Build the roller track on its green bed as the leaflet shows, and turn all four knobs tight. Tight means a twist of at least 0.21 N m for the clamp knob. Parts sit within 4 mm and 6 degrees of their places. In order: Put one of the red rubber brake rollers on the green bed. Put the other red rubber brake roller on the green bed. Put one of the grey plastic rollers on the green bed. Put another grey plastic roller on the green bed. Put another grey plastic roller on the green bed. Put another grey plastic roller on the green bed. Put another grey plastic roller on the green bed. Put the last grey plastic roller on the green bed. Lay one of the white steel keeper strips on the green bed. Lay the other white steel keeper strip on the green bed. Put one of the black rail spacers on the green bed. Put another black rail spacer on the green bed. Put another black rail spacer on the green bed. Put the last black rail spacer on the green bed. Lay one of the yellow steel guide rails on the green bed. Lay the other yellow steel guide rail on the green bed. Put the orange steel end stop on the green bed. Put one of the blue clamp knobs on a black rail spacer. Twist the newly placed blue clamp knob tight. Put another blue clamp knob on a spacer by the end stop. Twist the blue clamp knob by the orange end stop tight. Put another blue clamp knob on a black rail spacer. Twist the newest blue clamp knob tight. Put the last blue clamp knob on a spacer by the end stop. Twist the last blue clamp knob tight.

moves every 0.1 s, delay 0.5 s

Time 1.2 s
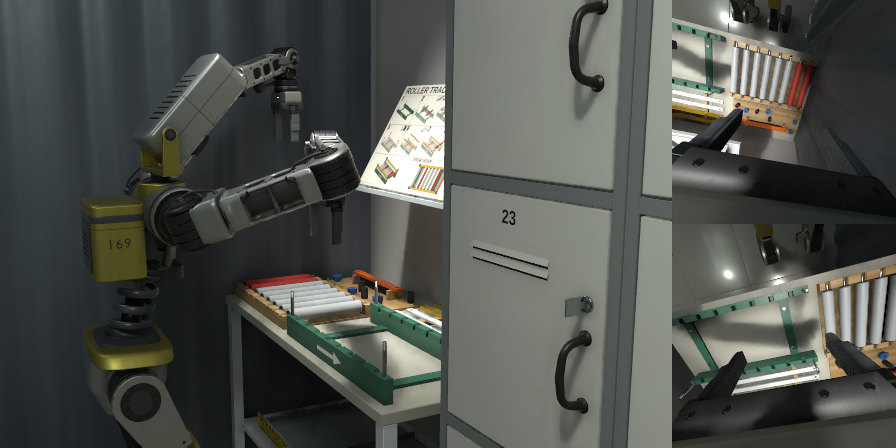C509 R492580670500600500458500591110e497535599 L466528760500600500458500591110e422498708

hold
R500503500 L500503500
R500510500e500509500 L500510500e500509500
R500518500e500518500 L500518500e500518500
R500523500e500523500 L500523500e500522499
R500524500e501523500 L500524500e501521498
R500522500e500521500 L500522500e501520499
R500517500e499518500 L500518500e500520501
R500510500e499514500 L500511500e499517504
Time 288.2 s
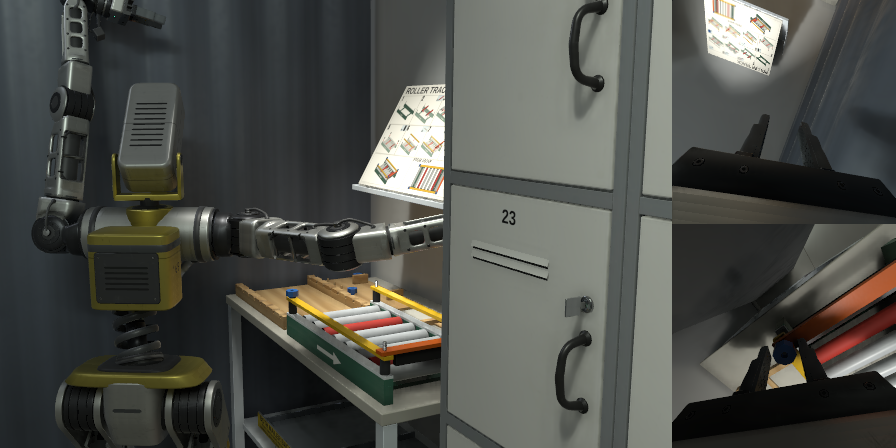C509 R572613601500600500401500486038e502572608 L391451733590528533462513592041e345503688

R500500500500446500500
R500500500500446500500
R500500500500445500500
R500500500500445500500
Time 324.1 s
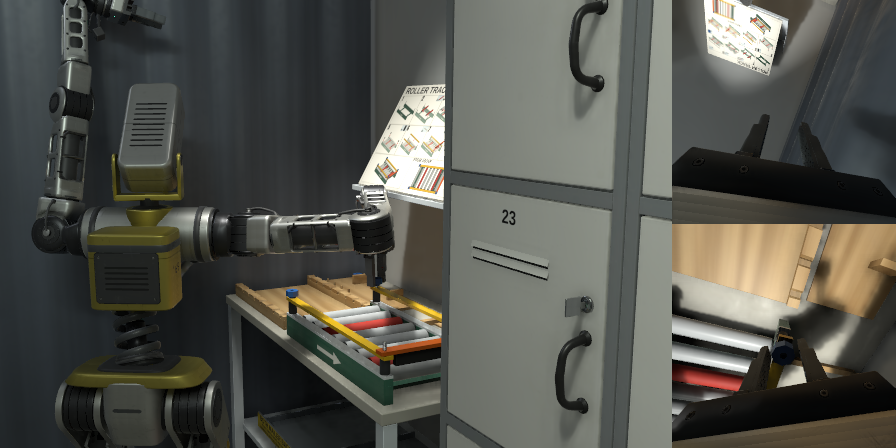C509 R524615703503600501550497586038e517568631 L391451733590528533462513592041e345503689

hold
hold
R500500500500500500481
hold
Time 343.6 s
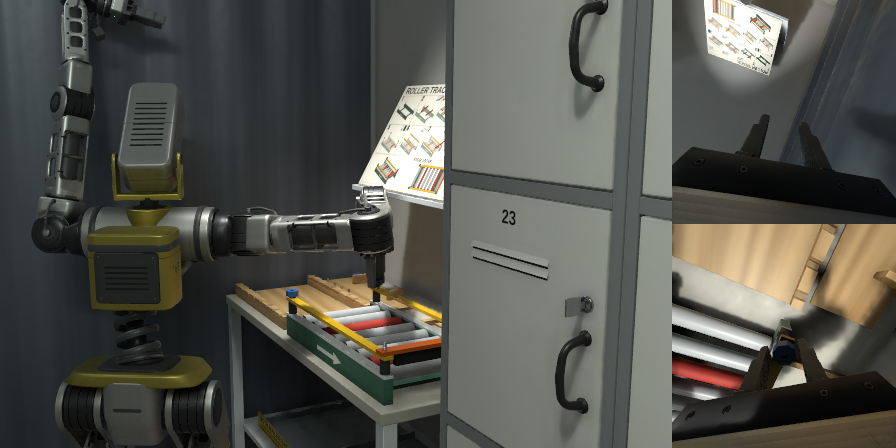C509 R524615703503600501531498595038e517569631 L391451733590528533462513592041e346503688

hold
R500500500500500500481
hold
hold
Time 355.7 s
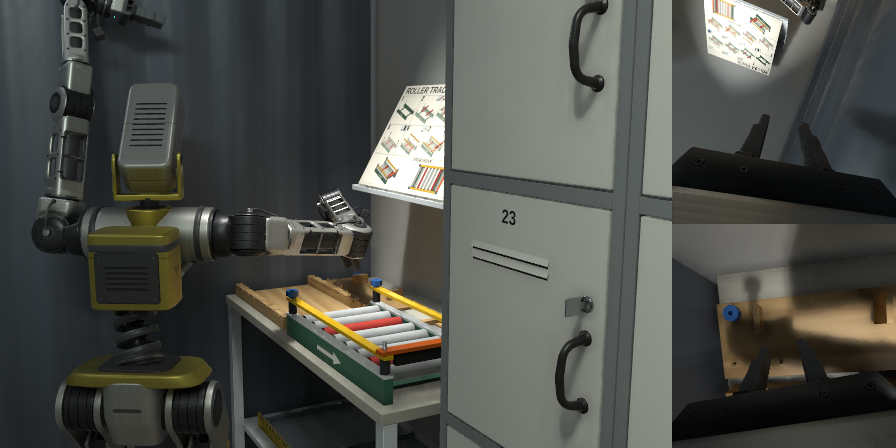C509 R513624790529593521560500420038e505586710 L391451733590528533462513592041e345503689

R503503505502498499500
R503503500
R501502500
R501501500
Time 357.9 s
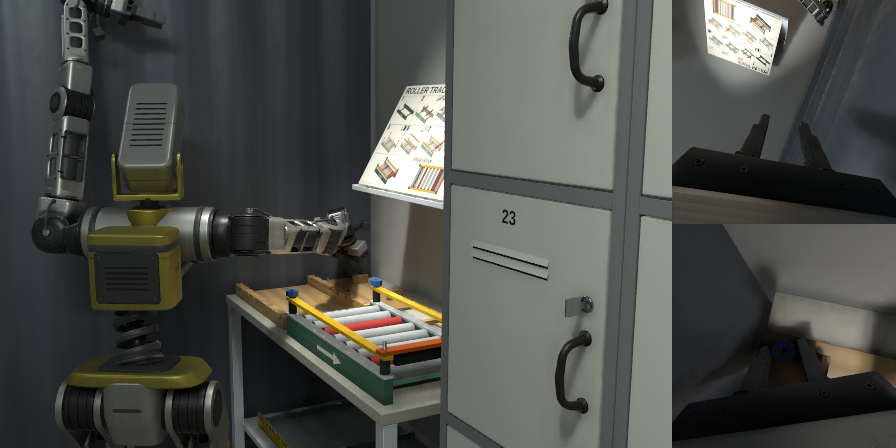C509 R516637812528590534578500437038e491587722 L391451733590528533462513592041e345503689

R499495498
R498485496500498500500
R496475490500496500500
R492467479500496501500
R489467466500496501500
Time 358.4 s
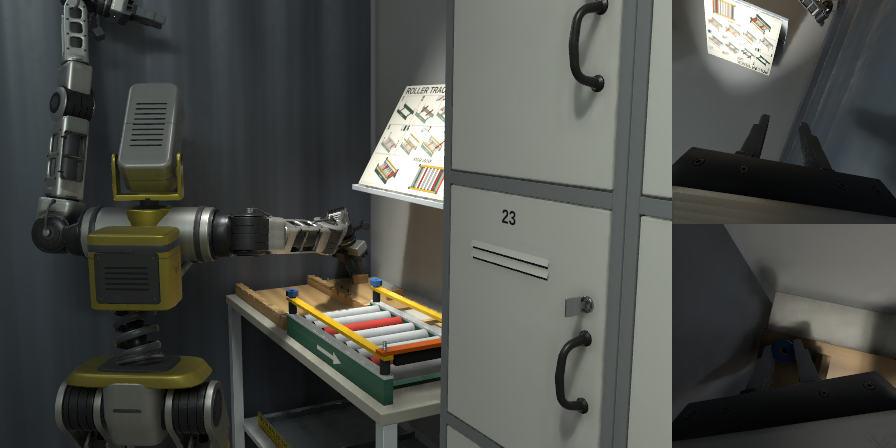C509 R516636812528590534578500437027e491587722 L391451733590528533462513592041e345503689

R489473456500496500500
R489480451499497500500
R489484449499498501500
R489487447499498501500
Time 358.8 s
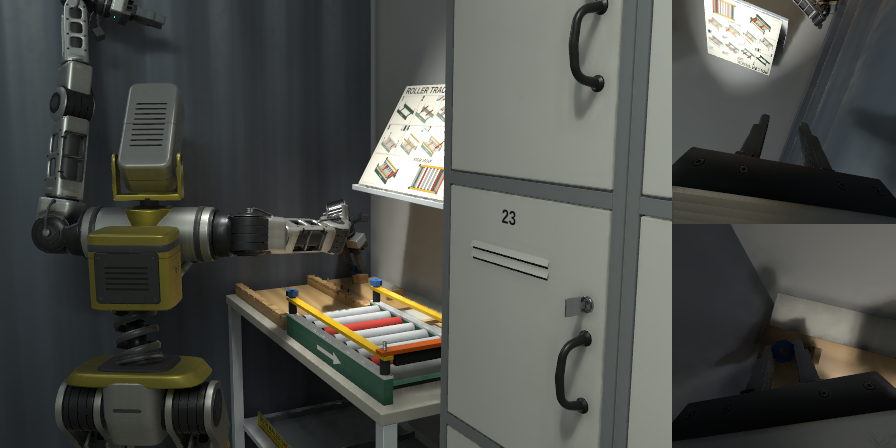C509 R514626807526590535580500441027e499585716 L391451733590528533462513592041e345503689

R489488446499498500500
R489489447
R490490447499499501500
R490490446499499501500
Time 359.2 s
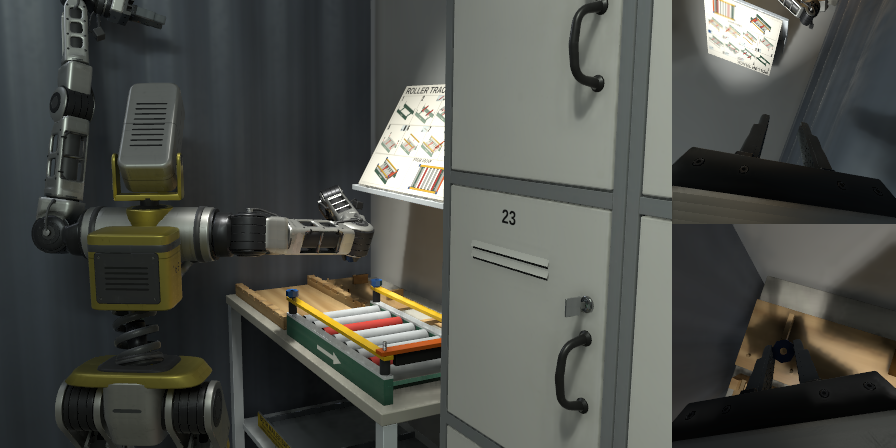C509 R510617790525590537583500444027e510585703 L391451733590528533462513592041e345503689

R490490446
R489491447499499501500
R489491449
R491492456
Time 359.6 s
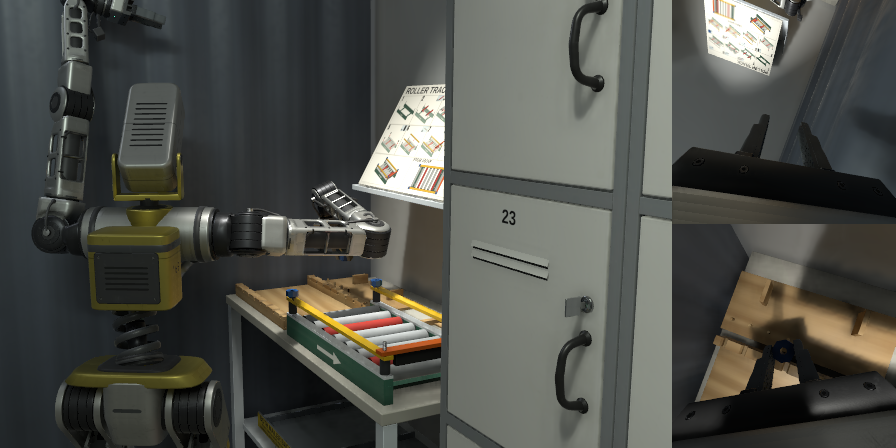C509 R504611764524590537584500446027e521581680 L391451733590528533462513592041e345503689

R494494466
R496496479500499500500
R498498492500499500500
hold
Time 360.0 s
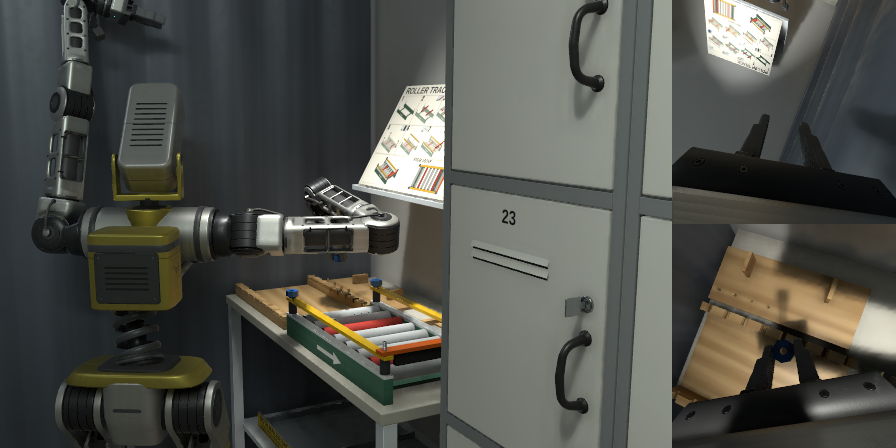C509 R500607740523590537585500448027e524574660 L391451733590528533462513592041e345503689

hold
hold
B500500498
B500500491
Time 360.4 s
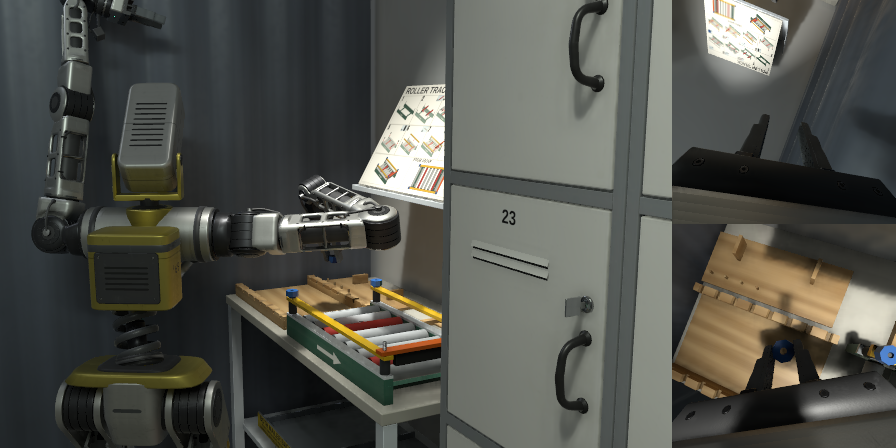C509 R497605730523590537586500448027e523570650 L391451733590528533462513592041e345503689

B500500481
B500500470
R501500499 L501500500 B500500461
B500500453
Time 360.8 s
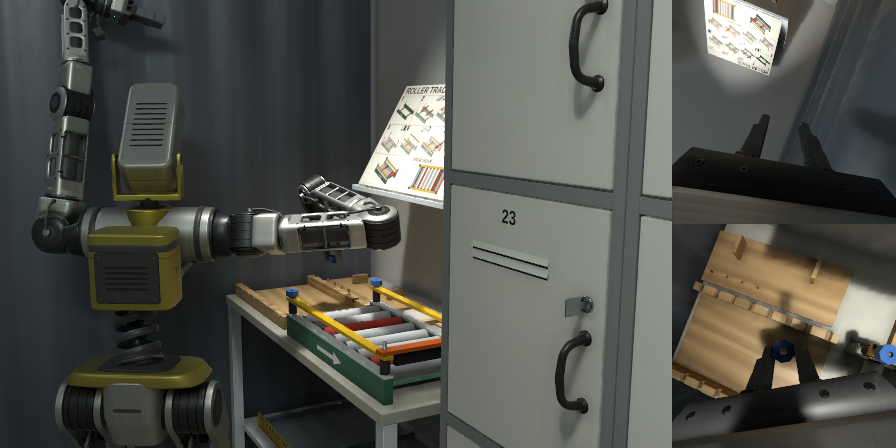C509 R498605730523590537585500448027e523570650 L391451733590528533462513592041e345503689

R500500499 B500500445
R500500499 B500500438
B500500432
B500500428
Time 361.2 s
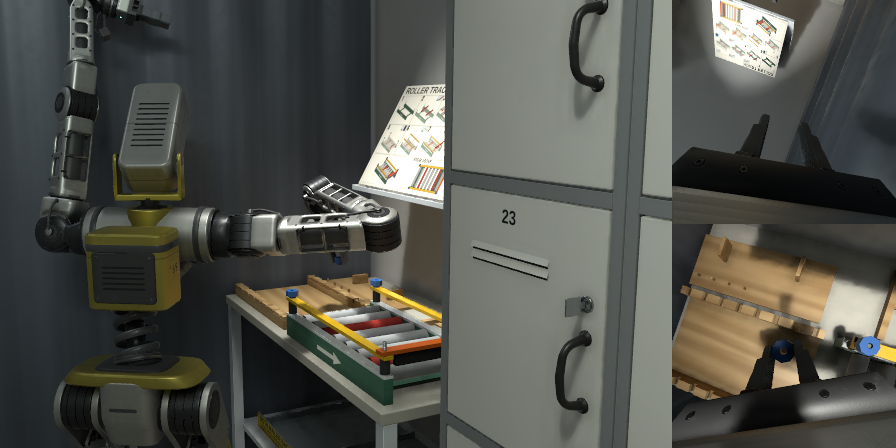C509 R503605723525590536582500442027e523570643 L397451733592528527469513594041e347503691

B500500424
B500500422
R500500500500501500500 L500500499 B500500421
B500500421
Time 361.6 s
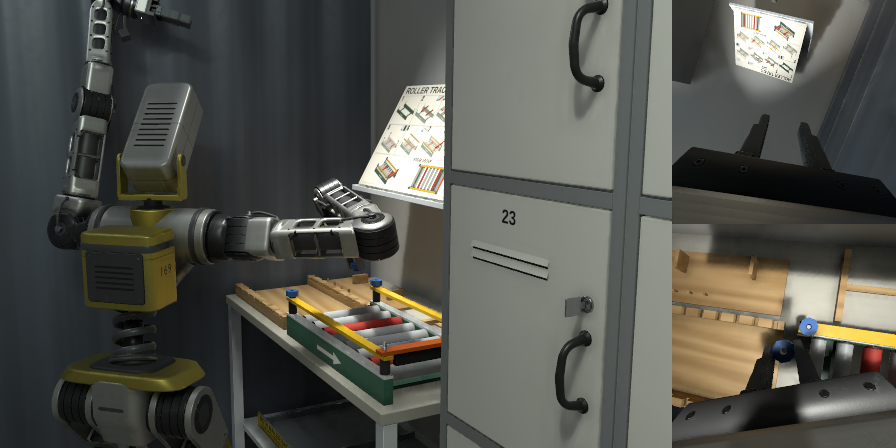C509 R513605702531590531570500429027e519569621 L411451731595528510486513598041e354503698

B500500422
R500500499 B500500425
B500500430
R500500500 B500500435
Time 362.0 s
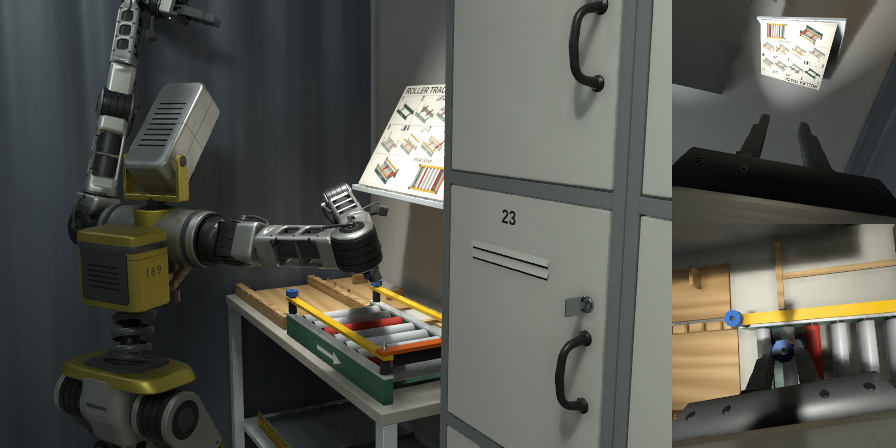C509 R522605669538590521549500413027e504569586 L431451724595528485512513598041e369503708

B500500441
B500500449
R500500501 B500500457
B500500466
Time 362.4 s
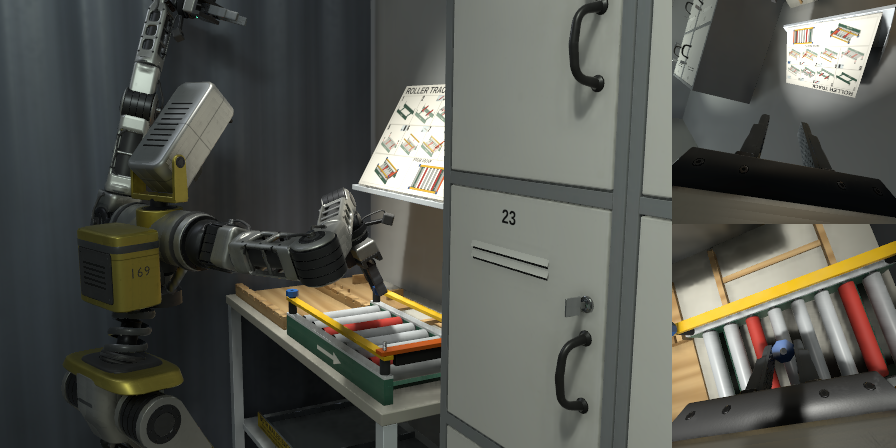C509 R522605639542590512527500404027e486569563 L446451713589528463534513593041e382503711

L500500501 B500500475
B500500485
R500500501500499500500
hold
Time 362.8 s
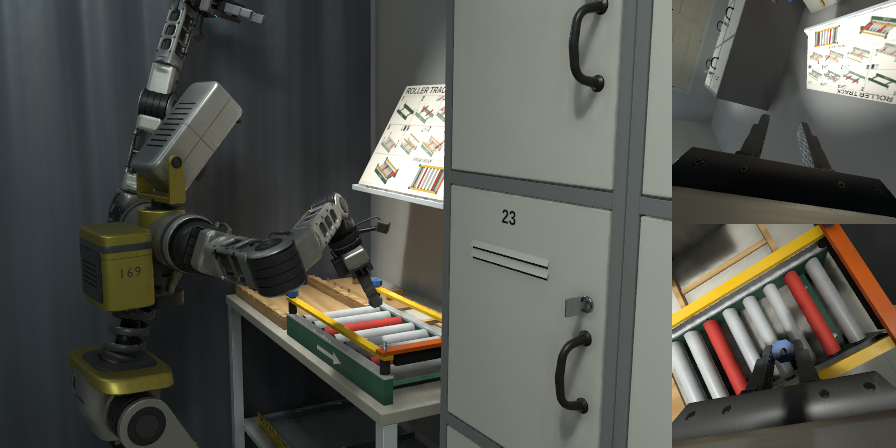C509 R518605618543590505511500401027e470569549 L455451704582528450549513586041e391503712

hold
hold
R500500498
R501499487
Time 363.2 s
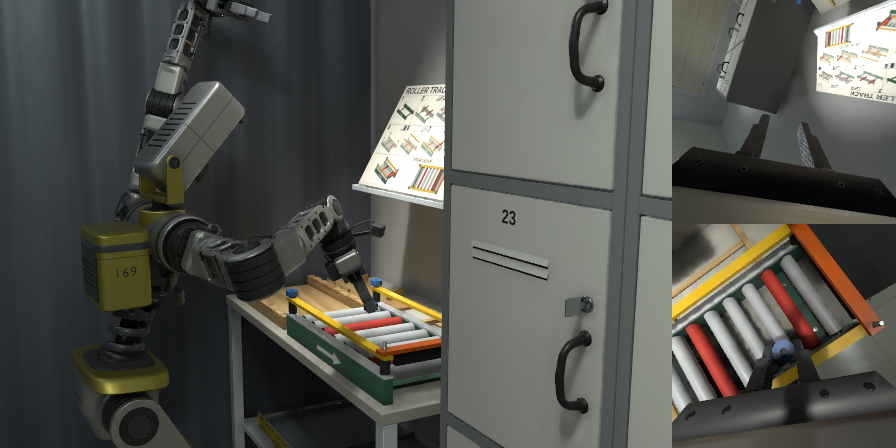C509 R516605612544590503506500400027e465570545 L457451701579528445553513584041e394503713

R502499474
R503498460500501500500
R504498450
R505498447500501500500
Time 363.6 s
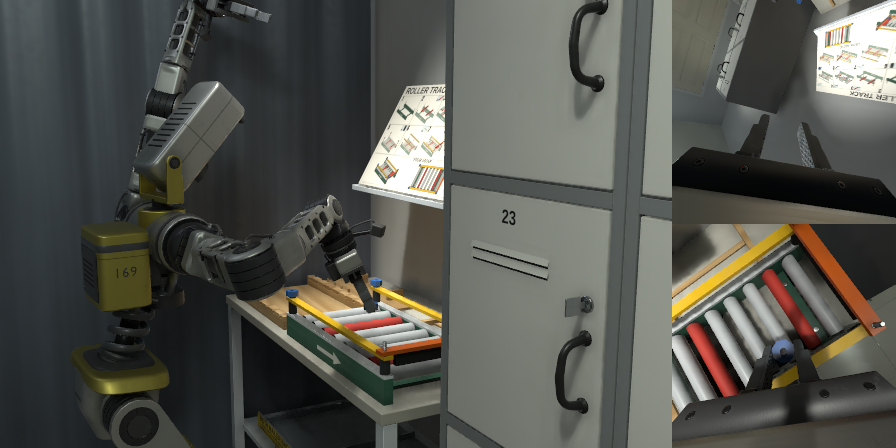C509 R516605612543590503507500400027e465570545 L457451701579528446553513584041e394503713

R504498449500501500500e461497495
R503498459
R502499472
R502501486
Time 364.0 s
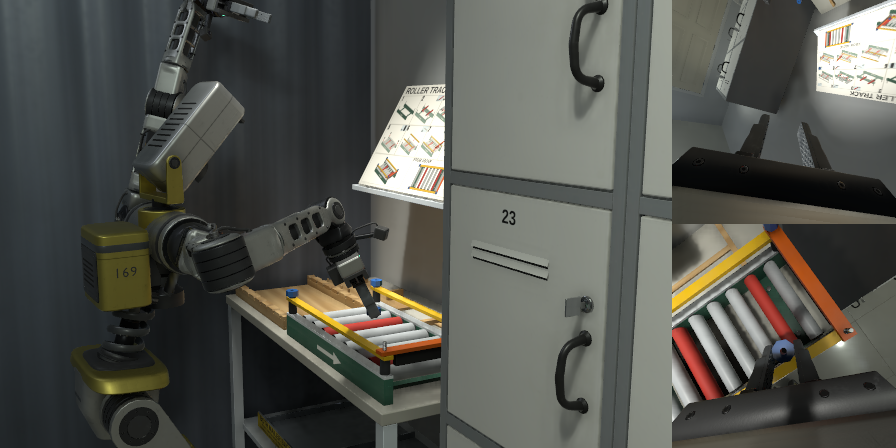C509 R517604596543590503506500400027e447563540 L457451701579528446553513584041e394503713

R501502495
R500502500
R500502501
R500502500
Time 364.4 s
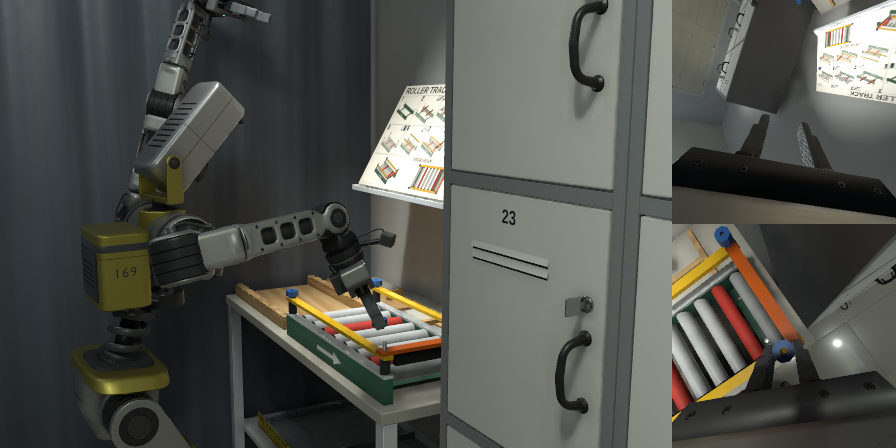C509 R518604579543590503506501400027e435563539 L457451701579528446553513584041e394503713

R500502500
hold
hold
hold
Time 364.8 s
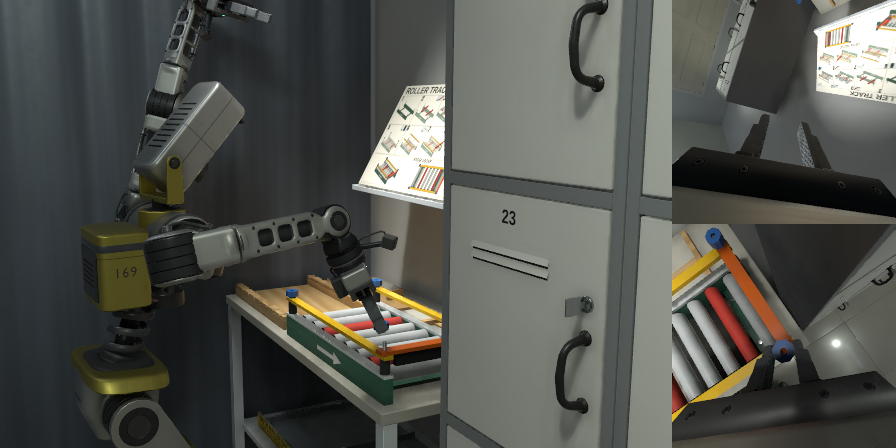C509 R519605577543590502506500400027e433562538 L457451701579528446553513584041e394503713

R504504500500501500500
R507508500
R505508500
R501506500
R500504500
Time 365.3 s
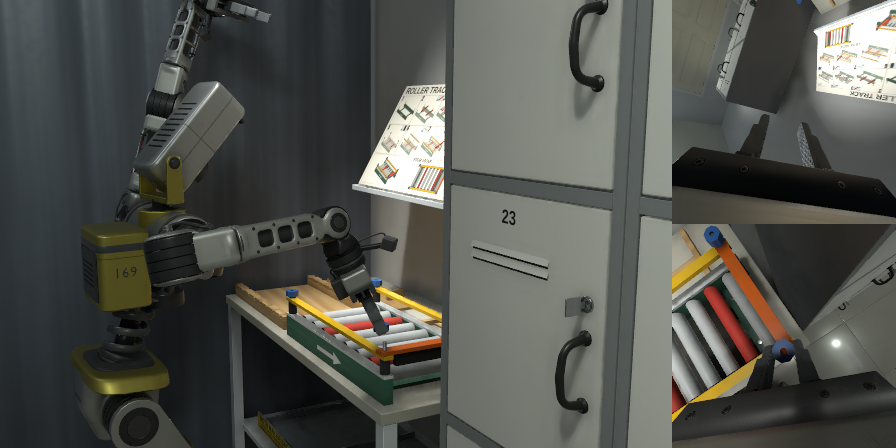C509 R519605577543590502506500400027e433562538 L457451701579528446553513584041e394503713

R500503500
R500505500
R500506500
hold
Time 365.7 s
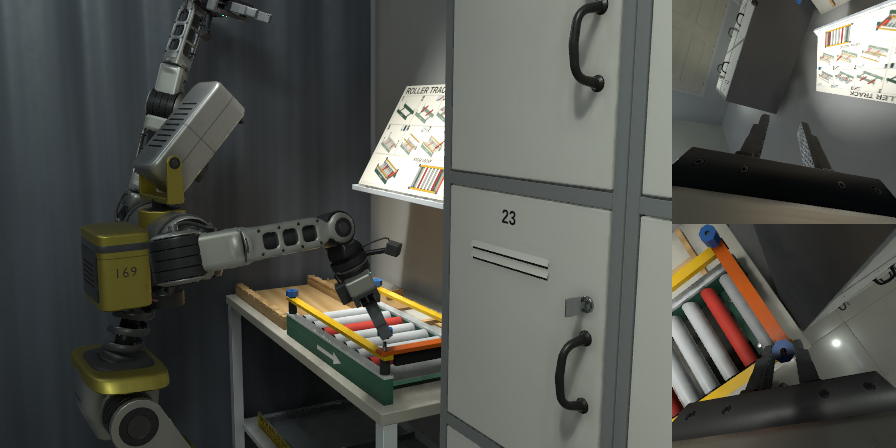C509 R521608577543590502505500400027e435562539 L457451701579528446553513584041e394503713

hold
R500501500
hold
R500500500
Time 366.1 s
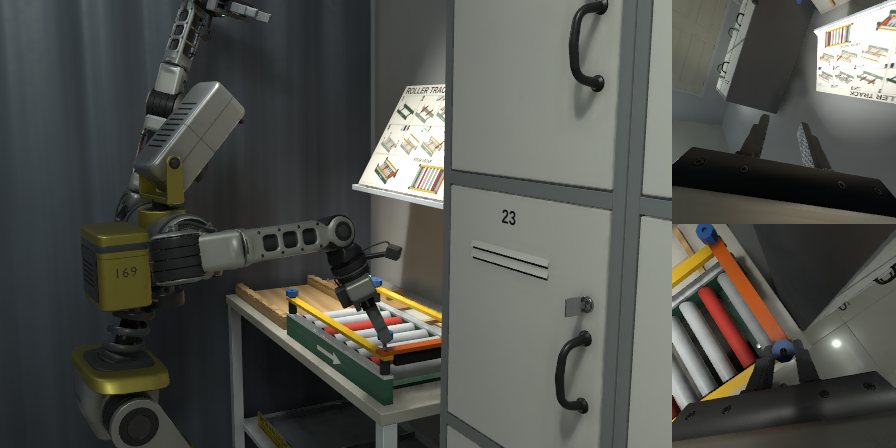C509 R521609577544590502505500400027e435562539 L457451701579528446553513584041e394503713

R500504500
R500506500
R500505500
hold
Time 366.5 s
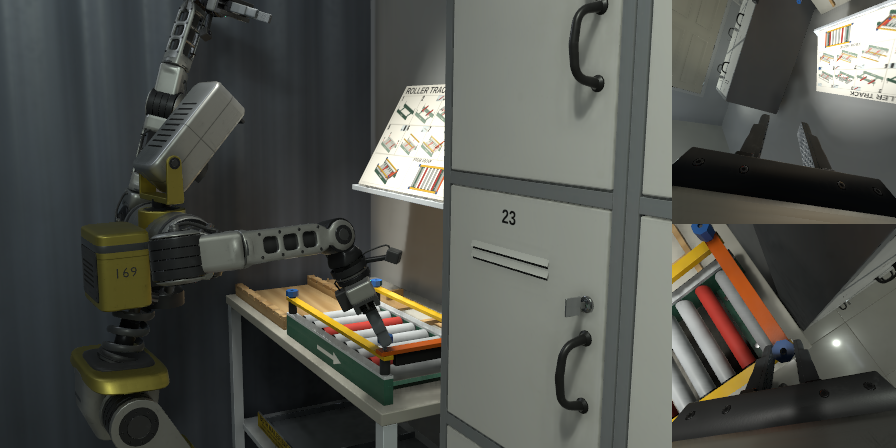C509 R521611577543590502505500400027e435562539 L457451701579528446553513584041e394503713

hold
hold
R500502501500500500511
hold
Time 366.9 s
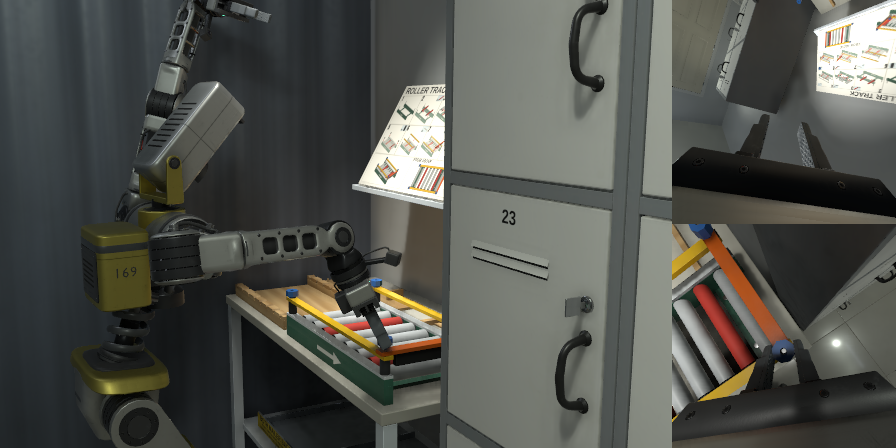C509 R521612577544590502505500400027e435562539 L457451701579528446553513584041e394503713

hold
R500500500
R500500500500500502500
R501501500500500505500
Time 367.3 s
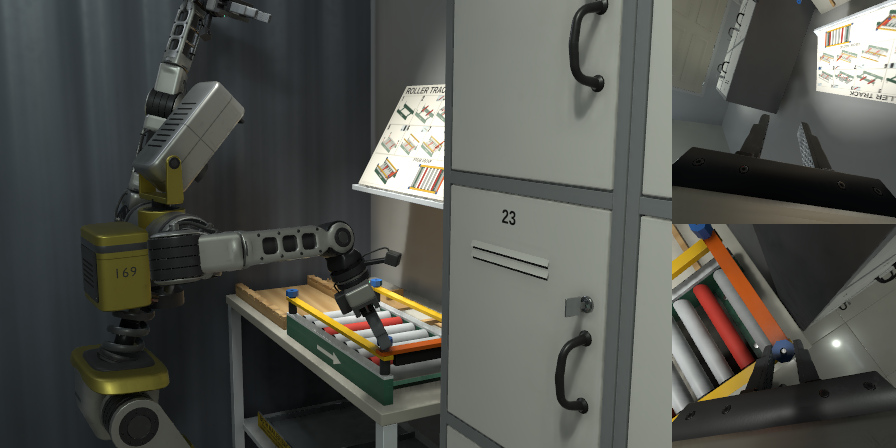C509 R520612577543590502505500400038e435562539 L457451701579528446553513584041e394503713

R501501500500500509500
R500502500499500513500
R499502499499500515500
R499502500499500517500
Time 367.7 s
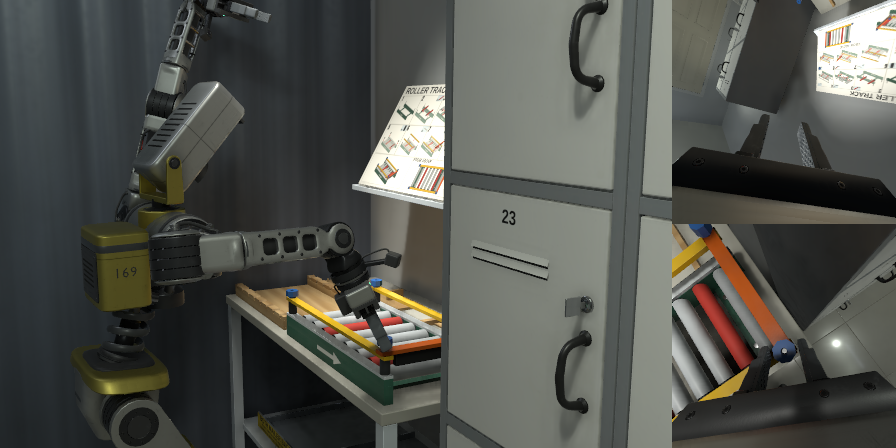C509 R521612577542591502505500400038e435562539 L457451701579528446553513584041e394503713

R499501500499500517500
R499501501499500515500
R500500500499500511500
R500500500499500507500
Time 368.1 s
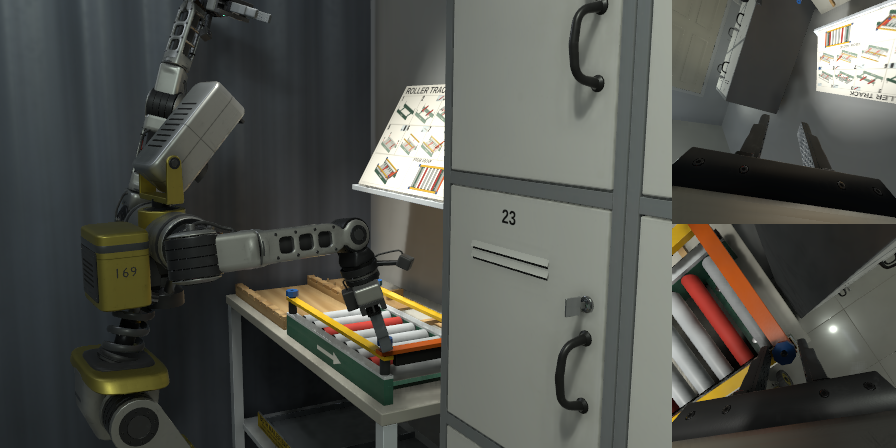C509 R521613577526597501505500400038e444562540 L457451701579528446553513584041e394503713

R500500500500500504500
hold
hold
R500500500500479500500
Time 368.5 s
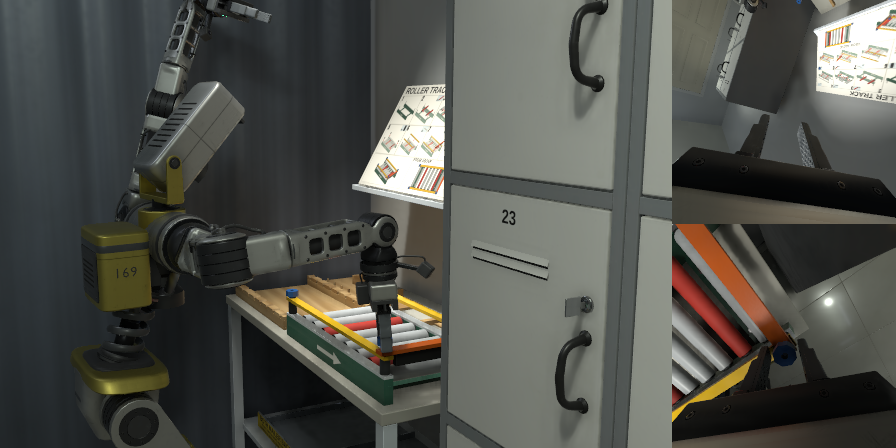C509 R520613577504600500505500400038e455565542 L457451701579528446553513584041e394503713

R500500500500458500500
R500500500500451500500e501504500
R500500500500450500500 Le500499497
R500500500500450500500
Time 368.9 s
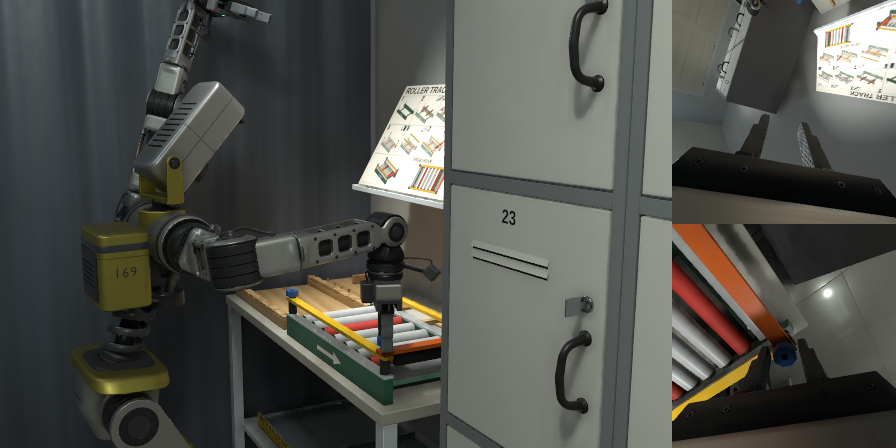C509 R520613577500600500505500400038e457565542 L457451701579528446553513584041e394503713

R500500500500451499500
R500500500500451499500
R500500499500450500500
R500500500500450500500e501504500
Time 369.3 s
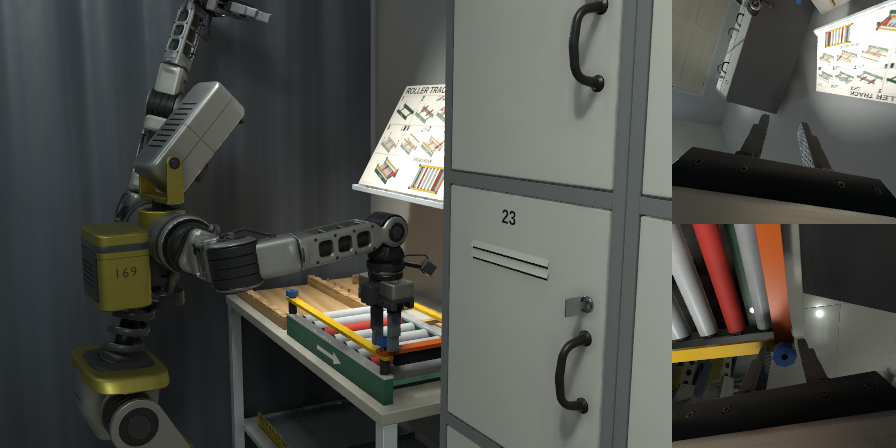C509 R520613577499600500567501426038e457566542 L457451701579528446553513584041e394503713

R500500500500450500500
R500500500500450500500
R500500500500451500500
R500500500500451500500
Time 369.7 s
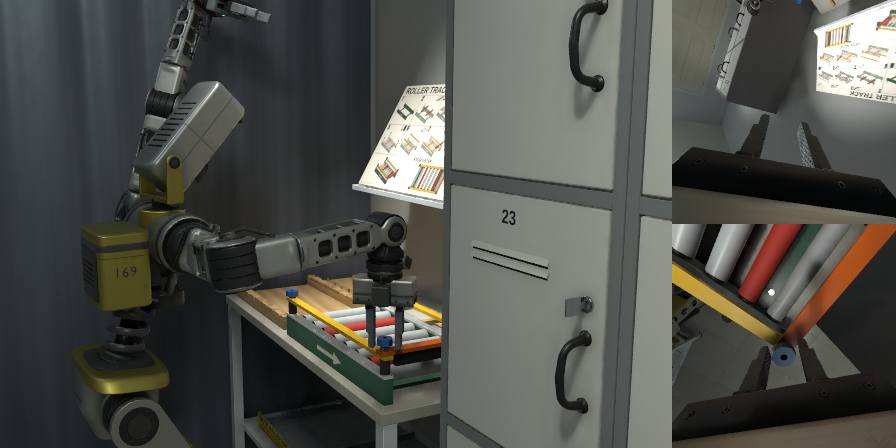C509 R520613577500600500600500491038e457566542 L457451701579528446553513584041e394503712

R500500500500450500500
R500500500500450500500
R500500500500453500500e501504500
R500500500500464500500 Le500499498
